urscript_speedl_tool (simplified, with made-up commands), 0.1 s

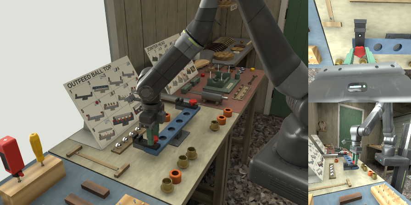R -26 533 789, 0 100 0, 43 0 90, 33. Base. Camera 633, -2 44 90, 100 4 0

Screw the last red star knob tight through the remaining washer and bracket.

speedl(in_tool([0.000, 0.000, 0.000, 0.00, 0.00, 2.02]), a=5)
rq_move(201)
set_base([0.000, 0.000, 0.00])
